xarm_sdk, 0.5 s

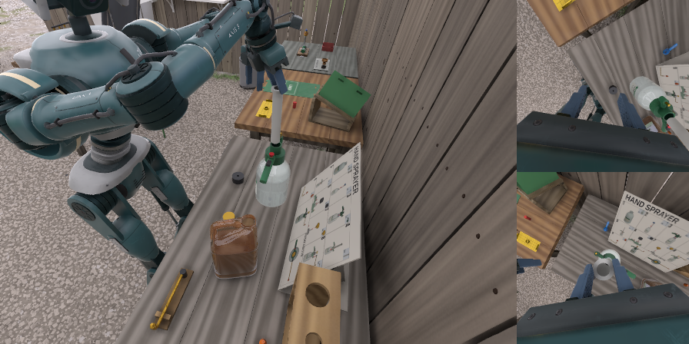R 489 113 447, 31 28 -91, 64 -76 -1, 35. L 365 329 342, 0 -1 -100, 76 -65 0, 56. Base. Camera 594 -553 746, -16 72 -68, 97 25 3
right.set_servo_cartesian([488.7, 112.6, 447.0, -179.4, -24.8, 39.9])
right.set_gripper_position(267)
left.set_servo_cartesian([364.7, 328.9, 341.7, 179.9, 0.5, 49.8])
left.set_gripper_position(435)
base.move(0.0, 0.0, 0.0)

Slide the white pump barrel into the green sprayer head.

right.set_servo_cartesian([488.5, 112.8, 438.7, -179.7, -24.9, 39.8])
right.set_gripper_position(238)
left.set_servo_cartesian([364.7, 328.9, 342.0, 179.9, 0.5, 49.8])
base.move(0.1, 0.0, 0.0)
